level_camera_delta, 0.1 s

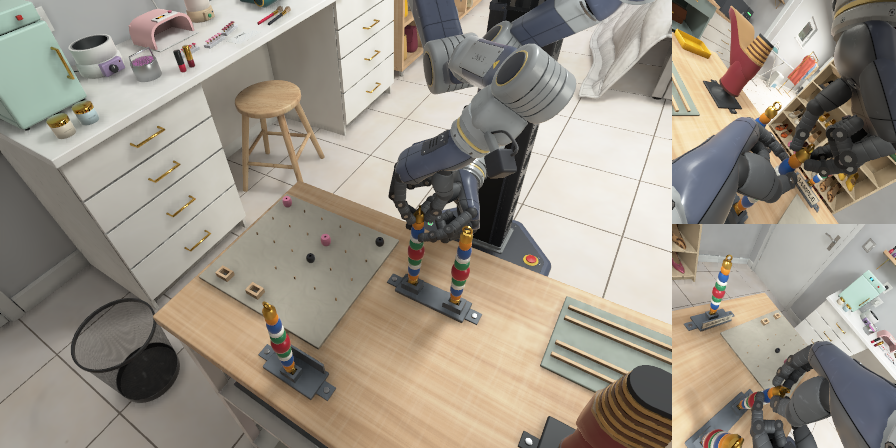R 84 458 466, -1 100 0, -97 -1 25, 11, tips 16 33 125, 25 58 125, 6 59 126, -10 42 56, -22 41 51. L 86 497 468, -89 17 -43, -44 0 90, 6, tips 15 -33 124, 15 -62 125, 7 -45 63, -10 -43 56, -22 -42 51. Base. Camera 652, -7 71 70, 100 9 0

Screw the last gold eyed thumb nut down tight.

R500500500500499499504t500498500i500503500m500502500r500500500l501500500 L499500500500500500494t501485495i502512496r500501500l500500500 B500500500
